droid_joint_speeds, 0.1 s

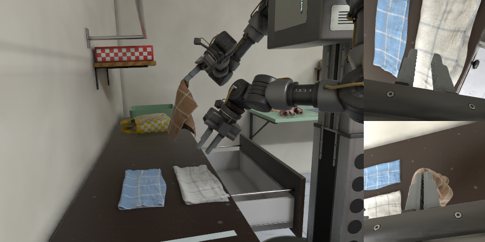R joints 33 27 -59 134 -6 -103 68, 490 -130 1120, 76 0 -65, 0 -100 0, 2. L joints 17 30 -50 109 -22 -65 -13, 482 142 910, 56 -17 -81, -82 -1 -57, 24. Torso joints 925. Base. Camera 641 912 1162, -11 -97 -20, -99 12 -4

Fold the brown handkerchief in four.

[0.00, 0.00, 0.00, 0.00, 0.00, 0.00, 0.00, 0.97, 0.00, 0.00, 0.00, 0.00, 0.00, 0.00, 0.00, 0.79, 0.000, 0.000, 0.000, 0.00]
